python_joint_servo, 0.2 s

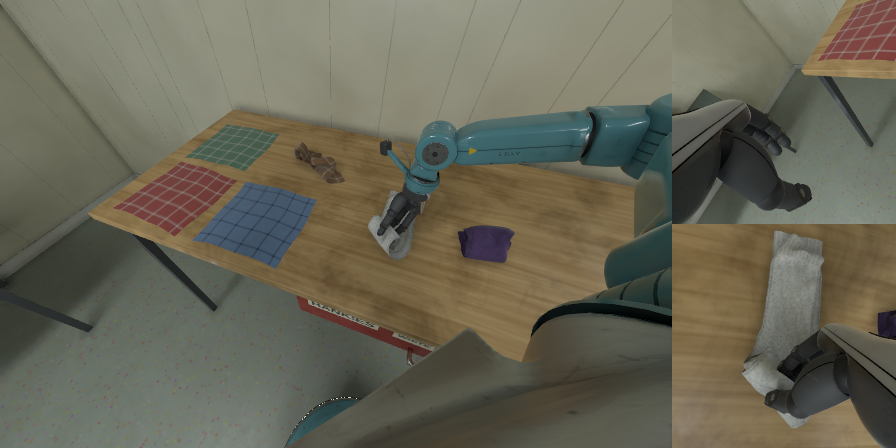R joints 106 74 -114 116 -90 69 -55, 409 -303 869, -7 70 -71, 7 -71 -70, 11, tips 15 34 125, 21 60 125, 4 61 125. L joints 96 75 -89 116 56 -70 65, 515 380 952, 0 0 -100, -95 -30 1, 50, tips 15 -14 124, 21 -79 125, 4 -79 125. Torso joints 265. Base. Head -28 50. Camera 153 -36 1315, 57 -30 -77, -47 -88 0
right.servo_j([1.846, 1.300, -1.985, 2.029, -1.569, 1.208, -0.967])
right.gripper.move(0.011)
right.move_thumb(0.015, 0.034, 0.125)
right.move_index(0.021, 0.060, 0.125)
right.move_middle(0.004, 0.061, 0.125)
left.servo_j([1.680, 1.310, -1.560, 2.025, 0.970, -1.224, 1.132])
left.gripper.move(0.050)
left.move_thumb(0.015, -0.014, 0.124)
left.move_index(0.021, -0.079, 0.125)
left.move_middle(0.004, -0.079, 0.125)
torso.move(0.265)
base.move(0.000, 0.000, 0.000)
head.move(-0.489, 0.874)

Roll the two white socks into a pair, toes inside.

right.servo_j([1.809, 1.342, -1.967, 1.958, -1.434, 1.145, -1.140])
right.gripper.move(0.007)
right.move_thumb(0.015, 0.037, 0.124)
right.move_index(0.021, 0.058, 0.125)
right.move_middle(0.004, 0.060, 0.125)
head.move(-0.491, 0.873)
